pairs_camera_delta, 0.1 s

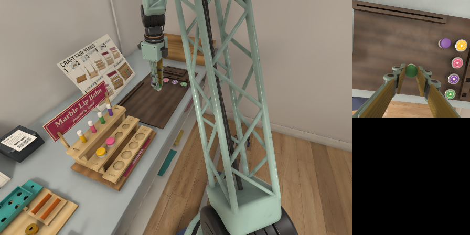R -100 -190 966, 0 70 72, 38 -66 65, 31. Base. Head -38 44. Camera 1443, 0 -72 -70

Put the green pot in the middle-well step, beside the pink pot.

position x=-10 y=+29 z=-49 rotation rx=-1.6 ry=+0.1 rz=-0.3 grip=-10 | base forward=+0 left=+0 turn_left=+0.0
